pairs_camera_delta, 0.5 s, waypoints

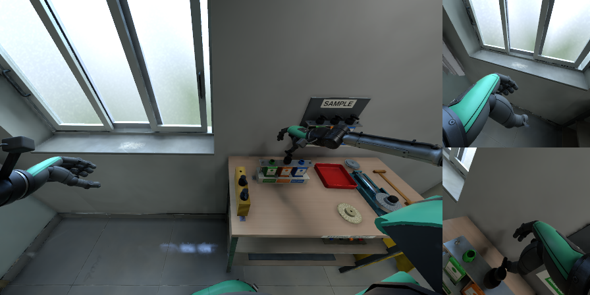R 291 -14 674, -11 53 84, -32 -82 47, 56, tips 15 11 124, 24 82 125, 6 82 125, -10 40 66, -21 39 60. L -375 82 428, 41 38 83, 66 50 -56, 64, tips 15 -7 124, 21 -86 125, 4 -86 126, -12 -87 121, -28 -89 109. Base. Camera 600, 1 -76 -65

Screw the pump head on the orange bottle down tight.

R: position x=-35 y=+12 z=-15 rotation rx=+0.2 ry=-5.9 rz=-5.1 grip=+1 thumb thumb_x=+0 thumb_y=+0 thumb_z=+0 index index_x=+0 index_y=+0 index_z=+0 middle middle_x=+0 middle_y=+0 middle_z=+0 ring ring_x=+0 ring_y=+0 ring_z=+0 little little_x=+0 little_y=+0 little_z=+0 | L: position x=+0 y=+0 z=+0 rotation rx=+0.0 ry=+0.4 rz=+0.1 grip=+1 thumb thumb_x=+0 thumb_y=+0 thumb_z=+0 index index_x=+0 index_y=+0 index_z=+0 middle middle_x=+0 middle_y=+0 middle_z=+0 ring ring_x=+0 ring_y=+1 ring_z=+0 little little_x=+0 little_y=+0 little_z=+0 | base forward=+0 left=+0 turn_left=+0.0
